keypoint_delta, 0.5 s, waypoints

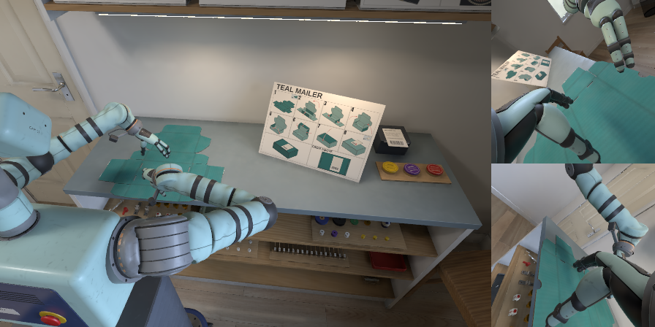R -333 748 642, -13 96 26, -75 -27 61, 81, tips 13 -10 103, 18 89 104, 3 90 105. L -364 740 795, 0 100 -1, -99 0 11, 81, tips 13 10 103, 18 -89 104, 3 -89 105. Base. Camera 820, -1 71 71, 100 1 0

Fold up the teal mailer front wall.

R488502497489500468493508476t500500500i500500500m500500500 L501500500499500499500500500 B500499500
